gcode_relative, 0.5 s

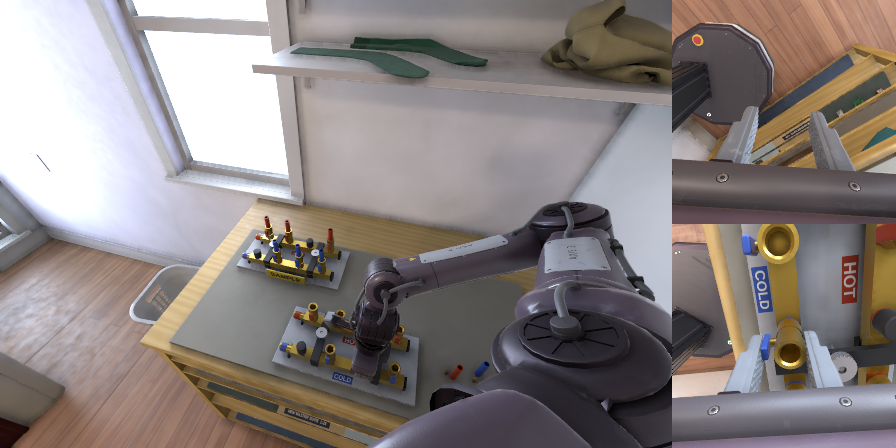R 301 -249 90, 5 4 -100, 61 -79 0, 35. L 307 197 183, 0 0 -100, 100 -4 0, 46. Base. Camera 119 -47 764, 61 -43 -67, -57 -82 0

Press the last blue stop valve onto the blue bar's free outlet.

T1 G91 G1 X-0.5 Y-0.8 Z15.6 A0.0 B0.0 C0.0 S25.1
T2 G91 G1 X0.5 Y-0.9 Z-0.1
M100 (base) 0.0 0.1 0.0
